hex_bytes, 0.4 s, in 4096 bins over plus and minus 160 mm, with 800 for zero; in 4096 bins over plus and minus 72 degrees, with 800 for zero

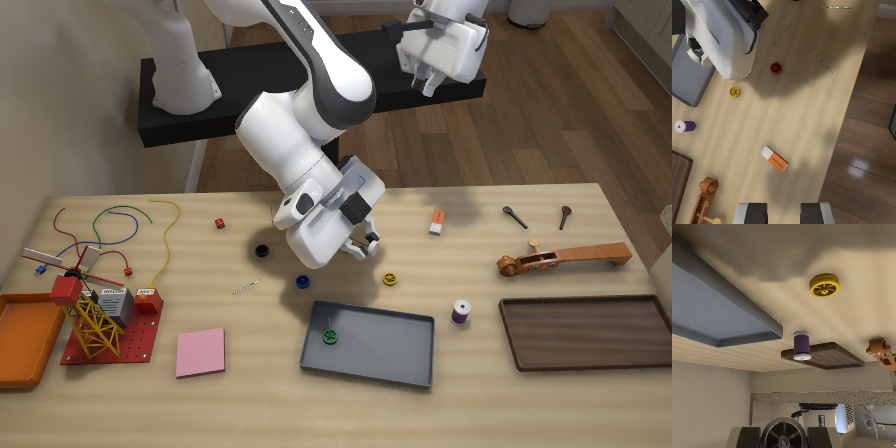R 45 614 498, 64 65 -41, 55 -1 84, 25. L 147 462 722, -32 88 -34, -32 24 92, 18. Camera 738, 0 75 66, 100 1 0

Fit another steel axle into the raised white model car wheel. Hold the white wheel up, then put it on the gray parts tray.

83B6F891F8D6913399FFF7FF800800800800800C70
